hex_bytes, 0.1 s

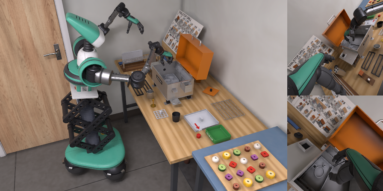R 139 1044 1885, 5 100 5, 87 -6 49, 35, tips 15 22 125, 24 71 126, 7 72 126, -10 40 65, -21 39 59. L -102 862 2082, -1 100 0, -99 -1 14, 96, tips 15 12 123, 21 -106 124, 4 -106 125, -13 -107 122, -28 -104 102. Base. Camera 1265, -2 58 81, 100 4 0

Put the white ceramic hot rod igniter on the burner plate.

8C5780817811824751ADF8008008008057F17FF8057F07FF800800800800800800800800800800800800000800800800800800800800800800800800800800800800800800800
